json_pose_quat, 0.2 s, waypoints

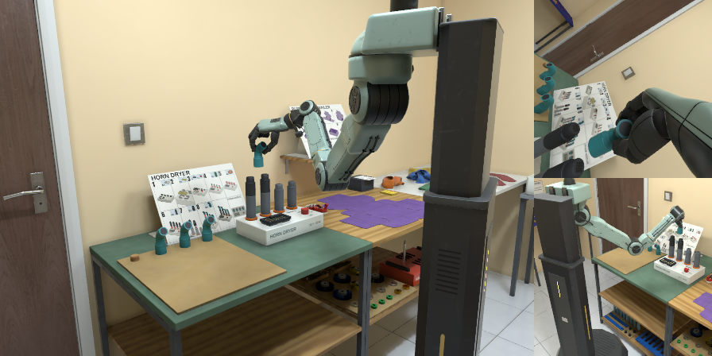R 698 -395 361, 53 -15 -84, 77 51 39, 24, tips 19 34 148, 31 78 150, 8 77 150, -13 52 67. Base. Camera -232 968 584, 54 -82 -21, -84 -55 -2
{"arm": {"position": [0.698, -0.395, 0.361], "rotation": [0.275, 0.489, 0.824, 0.074], "gripper": 0.024, "thumb": [0.019, 0.034, 0.148], "index": [0.031, 0.078, 0.150], "middle": [0.008, 0.077, 0.150], "ring": [-0.013, 0.052, 0.067]}, "base": [0.000, 0.000, 0.000]}

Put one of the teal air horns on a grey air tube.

{"arm": {"position": [0.679, -0.445, 0.372], "rotation": [0.276, 0.495, 0.821, 0.070], "gripper": 0.010, "thumb": [0.021, 0.059, 0.140], "index": [0.029, 0.064, 0.146], "middle": [0.008, 0.065, 0.146]}}
